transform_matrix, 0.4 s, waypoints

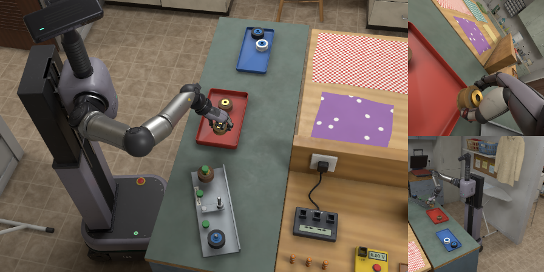R 512 -89 995, 0 0 -100, 98 -21 0, 39, tips 12 12 104, 20 63 105, 6 64 105, -9 36 46. Base. Camera 552 -1161 2381, -6 60 -80, 100 1 -7
matrix: 0.213 0.977 -0.005 0.512 0.977 -0.213 -0.001 -0.089 -0.002 -0.004 -1.000 0.995; gripper: 0.039; thumb: 0.012 0.012 0.104; index: 0.020 0.063 0.105; middle: 0.006 0.064 0.105; ring: -0.009 0.036 0.046
base: 0.000 0.000 0.000

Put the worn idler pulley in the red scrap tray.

matrix: 0.187 0.982 0.002 0.514 0.982 -0.187 0.003 0.004 0.003 0.001 -1.000 0.971; gripper: 0.024; thumb: 0.013 0.024 0.103; index: 0.020 0.058 0.104; middle: 0.006 0.056 0.103
